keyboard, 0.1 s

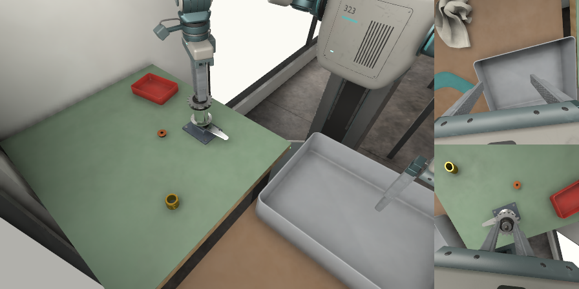R -53 451 596, 0 100 0, -33 0 94, 35. L 358 438 179, 0 100 0, -67 0 74, 128. Base. Camera 1459, 0 75 66, 100 1 0

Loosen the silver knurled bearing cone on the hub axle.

R> a1 e12
